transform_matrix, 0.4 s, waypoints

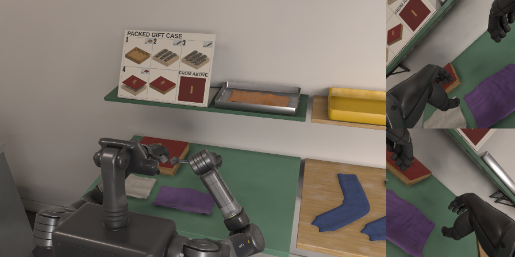R 563 -102 920, 26 0 -96, 96 10 26, 49, tips 15 15 124, 21 79 126, 4 79 125, -12 79 122, -28 81 109. L 564 91 920, 27 0 -96, -96 11 -26, 48, tips 15 -15 125, 21 -78 125, 4 -78 125, -13 -79 121, -28 -81 109. Base. Camera -534 -441 1788, 82 29 -50, 31 -95 -5
right matrix: -0.100 0.959 0.264 0.563 0.995 0.104 -0.002 -0.102 -0.029 0.262 -0.965 0.920; gripper: 0.049; thumb: 0.015 0.015 0.124; index: 0.021 0.079 0.126; middle: 0.004 0.079 0.125; ring: -0.012 0.079 0.122; little: -0.028 0.081 0.109
left matrix: -0.103 -0.959 0.266 0.564 -0.994 0.108 0.005 0.091 -0.033 -0.264 -0.964 0.920; gripper: 0.048; thumb: 0.015 -0.015 0.125; index: 0.021 -0.078 0.125; middle: 0.004 -0.078 0.125; ring: -0.013 -0.079 0.121; little: -0.028 -0.081 0.109
base: 0.000 0.000 0.000

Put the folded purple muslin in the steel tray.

right matrix: -0.111 0.992 0.064 0.504 0.994 0.111 0.003 -0.095 -0.004 0.064 -0.998 0.809; index: 0.021 0.079 0.125; little: -0.028 0.080 0.109
left matrix: -0.098 -0.993 0.068 0.503 -0.995 0.098 0.004 0.098 -0.011 -0.068 -0.998 0.810; gripper: 0.049
